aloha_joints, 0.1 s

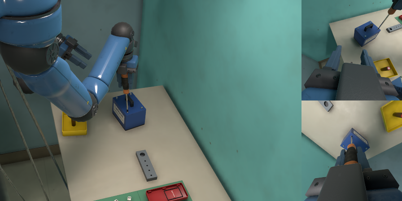R joints -50 27 88 -4 -111 169, 420 170 239, 9 0 -100, -86 50 -8, 30. L joints 76 -12 113 58 -107 -94, 313 403 211, 74 -37 -56, -51 -86 -10, 55. Torso joints 808. Base. Camera 65 -897 1076, 31 71 -63, 94 -34 9
[1.325, -0.210, 1.979, 1.007, -1.863, -1.648, 0.58, -0.880, 0.467, 1.528, -0.079, -1.935, 2.944, 0.32, 0.808, 0.000, 0.000, 0.000]

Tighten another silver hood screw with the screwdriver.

[1.326, -0.210, 1.979, 1.007, -1.863, -1.648, 0.58, -0.877, 0.474, 1.539, -0.072, -1.956, 2.923, 0.00, 0.808, 0.000, 0.000, 0.000]
